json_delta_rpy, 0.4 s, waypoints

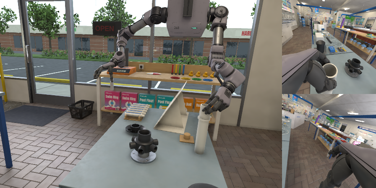R 323 -525 284, 38 0 -93, 65 -71 27, 96, tips 15 -12 123, 26 105 124, 5 106 125, -16 106 122, -40 102 103. L 623 113 233, 0 -65 -76, -100 0 0, 40, tips 15 -19 124, 23 -72 125, 5 -75 125, -12 -43 56, -28 -40 51. Base. Camera 1478 -31 497, -95 -19 -25, -20 98 4

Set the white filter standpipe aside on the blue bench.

{"right": {"position": {"x": -0.5, "y": 0.0, "z": -0.2}}, "left": {"position": {"x": -1.5, "y": 0.2, "z": -1.7}, "rotation": {"roll": -0.2, "pitch": 0.2, "yaw": -0.1}, "grip": 0.43, "thumb": {"thumb_x": 0.3, "thumb_y": 1.2, "thumb_z": 0.0}, "index": {"index_x": 0.0, "index_y": -1.1, "index_z": 0.0}, "middle": {"middle_x": 0.0, "middle_y": -1.0, "middle_z": 0.0}, "ring": {"ring_x": 0.1, "ring_y": 0.1, "ring_z": 0.0}, "little": {"little_x": 0.1, "little_y": -0.5, "little_z": 0.1}}}
